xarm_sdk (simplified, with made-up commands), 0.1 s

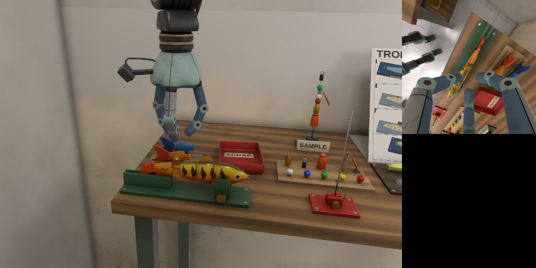R 496 -109 987, 0 0 -100, 65 -76 0, 28, tips 0 -23 147, 19 11 146, -19 11 146. Base. Camera 31 216 1207, 71 -59 -37, -63 -78 2
arm.set_servo_cartesian([495.6, -109.4, 986.6, 180.0, 0.2, 40.7])
arm.set_gripper_position(169)
arm.move_thumb(0.0, -22.9, 146.7)
arm.move_index(18.9, 10.9, 146.4)
arm.move_middle(-18.9, 10.8, 146.3)
base.move(0.0, 0.0, 0.0)

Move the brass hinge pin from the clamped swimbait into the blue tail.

arm.set_servo_cartesian([494.8, -109.0, 986.7, 180.0, 0.2, 40.7])
arm.set_gripper_position(184)
arm.move_thumb(0.0, -23.5, 146.9)
arm.move_index(20.3, 12.0, 146.6)
arm.move_middle(-20.4, 11.9, 146.6)
